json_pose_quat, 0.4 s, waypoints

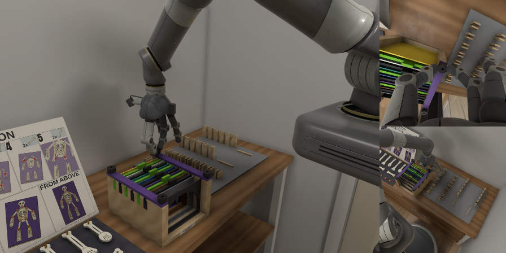R 579 222 156, 1 -3 -100, 42 -91 3, 18, tips 0 -22 176, 30 96 176, 0 19 177, -30 95 177. Base. Camera -159 740 559, 70 -62 -35, -65 -76 4
{"arm": {"position": [0.579, 0.222, 0.156], "rotation": [0.016, 0.977, 0.213, 0.000], "gripper": 0.018, "thumb": [0.000, -0.022, 0.176], "index": [0.030, 0.096, 0.176], "middle": [0.000, 0.019, 0.177], "ring": [-0.030, 0.095, 0.177]}, "base": [0.000, 0.000, 0.000]}

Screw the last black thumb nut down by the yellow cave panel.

{"arm": {"rotation": [0.016, 0.976, -0.219, -0.007], "gripper": 0.004, "thumb": [0.000, -0.011, 0.172], "middle": [0.000, 0.003, 0.172], "ring": [-0.030, 0.094, 0.177]}}
